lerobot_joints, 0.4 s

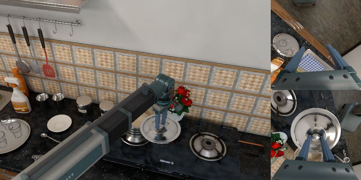R joints 69 98 127 0 -91 -83, 270 -753 1140, -1 1 -100, -24 97 1, 32. L joints 5 140 162 0 -90 0, 752 228 1140, 0 0 -100, -8 100 0, 80. Torso joints 889. Camera -391 -239 2014, 67 -39 -63, -50 -87 0
{"right_j1.pos": 69.4, "right_j2.pos": 98.4, "right_j3.pos": 127.0, "right_j4.pos": -0.1, "right_j5.pos": -90.7, "right_j6.pos": -83.1, "right_grip.pos": 40, "left_j1.pos": 4.8, "left_j2.pos": 140.1, "left_j3.pos": 161.7, "left_j4.pos": 0.0, "left_j5.pos": -89.7, "left_j6.pos": -0.1, "left_grip.pos": 100, "t1.pos": 889.1}

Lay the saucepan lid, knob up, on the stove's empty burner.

{"right_j1.pos": 76.3, "right_j2.pos": 126.2, "right_j3.pos": 154.1, "right_j4.pos": -0.5, "right_j5.pos": -90.8, "right_j6.pos": -91.5, "right_grip.pos": 0, "left_j1.pos": 4.8, "left_j2.pos": 140.1, "left_j3.pos": 161.7, "left_j4.pos": 0.0, "left_j5.pos": -89.7, "left_j6.pos": -0.1, "left_grip.pos": 100, "t1.pos": 889.2}
